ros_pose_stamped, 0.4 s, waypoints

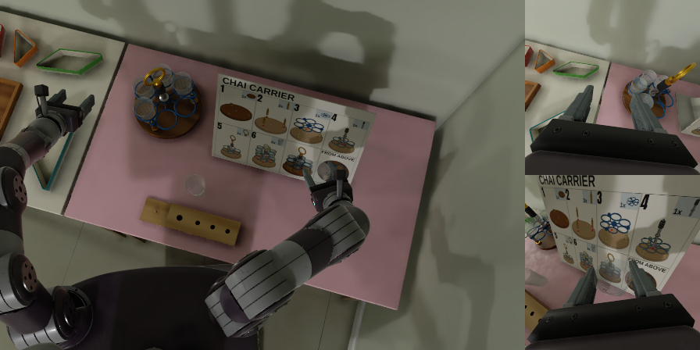R 383 -404 194, 78 19 -59, 23 -97 -1, 58. L 612 211 247, 74 -21 -64, -26 -96 0, 66. Base. Camera 48 -238 1510, 25 -1 -97, -7 -100 0
right_pose: {position: {x: 0.3832, y: -0.4042, z: 0.1937}, orientation: {x: -0.887, y: -0.101, z: -0.448, w: 0.054}}
right_gripper: {position: 0.0581}
left_pose: {position: {x: 0.6115, y: 0.2110, z: 0.2465}, orientation: {x: 0.896, y: -0.120, z: 0.422, w: 0.058}}
left_gripper: {position: 0.0665}
base: {forward: 0.0000, left: 0.0000, turn_left: 0.000}

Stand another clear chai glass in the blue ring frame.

right_pose: {position: {x: 0.4406, y: -0.2491, z: 0.2017}, orientation: {x: -0.862, y: -0.229, z: -0.437, w: 0.119}}
right_gripper: {position: 0.0532}
left_pose: {position: {x: 0.6114, y: 0.2110, z: 0.2466}, orientation: {x: 0.896, y: -0.120, z: 0.423, w: 0.058}}
